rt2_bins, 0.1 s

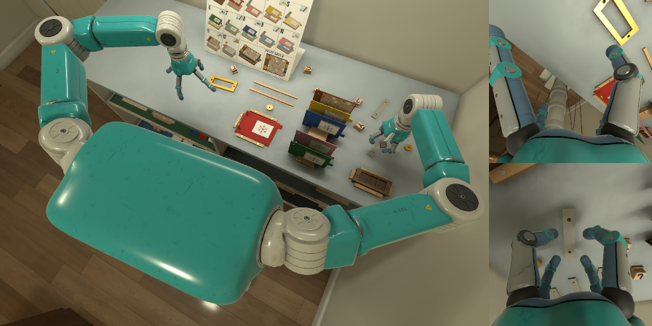R 497 -485 47, -1 0 -100, 93 36 -1, 52, tips 0 -33 123, 33 0 123, 0 33 123, -33 0 123. L 426 216 163, 0 0 -100, 100 -9 0, 124, tips 0 69 123, 96 0 109, 0 -69 123, -95 0 110. Base. Camera -6 -209 845, 30 18 -94, 38 -92 -6

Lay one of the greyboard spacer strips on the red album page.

0 128 128 126 128 128 128 149 128 128 128 128 128 128 128 128 128 128 128 128 128 128 128 128 128 128 3 128 128 128 128 128 128 128 128 128 128 128 128 128 128 128
